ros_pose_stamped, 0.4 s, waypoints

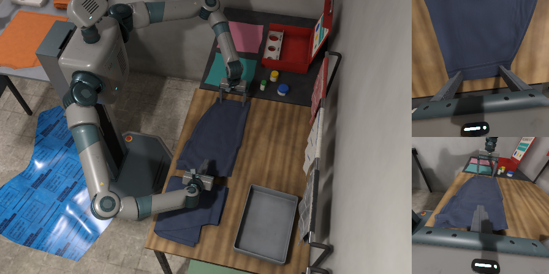R 567 -208 890, 5 90 -44, 100 -6 0, 0. L 612 223 819, 0 0 -100, -100 0 0, 109. Base. Camera 788 -1038 2436, -14 53 -84, 98 22 -2
right_pose: {position: {x: 0.5674, y: -0.2077, z: 0.8900}, orientation: {x: -0.618, y: -0.581, z: -0.384, w: 0.364}}
right_gripper: {position: 0.0000}
left_pose: {position: {x: 0.6121, y: 0.2232, z: 0.8188}, orientation: {x: 0.708, y: -0.706, z: 0.000, w: 0.001}}
left_gripper: {position: 0.1093}
base: {forward: 0.0000, left: 0.0000, turn_left: 0.000}

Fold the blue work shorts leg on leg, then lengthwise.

right_pose: {position: {x: 0.5136, y: -0.1990, z: 0.8863}, orientation: {x: -0.694, y: -0.570, z: -0.335, w: 0.285}}
left_pose: {position: {x: 0.6118, y: 0.2232, z: 0.8171}, orientation: {x: 0.708, y: -0.706, z: 0.001, w: 0.001}}
base: {forward: 0.0002, left: 0.0000, turn_left: 0.000}
